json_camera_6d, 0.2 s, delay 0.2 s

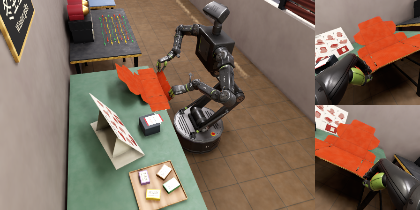R 25 -302 2012, -26 91 33, -90 -11 -42, 0, tips 15 36 125, 21 51 126, 4 53 125, -13 51 122, -28 50 110. L 111 -87 1789, -42 45 79, 90 11 42, 1, tips 16 -37 125, 21 -53 125, 4 -53 125, -13 -50 122, -28 -50 109. Base. Camera 1198, 3 -73 -68
{"right": {"position": [0.025, -0.302, 2.012], "rotation": [0.352, 0.403, -0.845, -0.899, -0.105, -0.424], "gripper": 0.000, "thumb": [0.015, 0.036, 0.125], "index": [0.021, 0.051, 0.126], "middle": [0.004, 0.053, 0.125], "ring": [-0.013, 0.051, 0.122], "little": [-0.028, 0.050, 0.110]}, "left": {"position": [0.111, -0.087, 1.789], "rotation": [-0.103, -0.885, 0.455, 0.902, 0.109, 0.417], "gripper": 0.001, "thumb": [0.016, -0.037, 0.125], "index": [0.021, -0.053, 0.125], "middle": [0.004, -0.053, 0.125], "ring": [-0.013, -0.050, 0.122], "little": [-0.028, -0.050, 0.109]}, "base": [0.000, 0.000, 0.000]}

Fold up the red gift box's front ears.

{"right": {"position": [0.011, -0.304, 2.007], "rotation": [0.247, 0.402, -0.882, -0.969, 0.127, -0.213], "gripper": 0.000, "thumb": [0.016, 0.051, 0.120], "index": [0.021, 0.049, 0.124], "middle": [0.004, 0.053, 0.125], "ring": [-0.012, 0.050, 0.121], "little": [-0.028, 0.050, 0.110]}, "left": {"position": [0.096, -0.088, 1.780], "rotation": [-0.210, -0.882, 0.422, 0.968, -0.129, 0.214], "gripper": 0.001, "thumb": [0.016, -0.050, 0.121], "index": [0.021, -0.050, 0.124], "middle": [0.005, -0.051, 0.124], "ring": [-0.012, -0.047, 0.121], "little": [-0.028, -0.050, 0.109]}, "base": [0.000, 0.000, 0.000]}
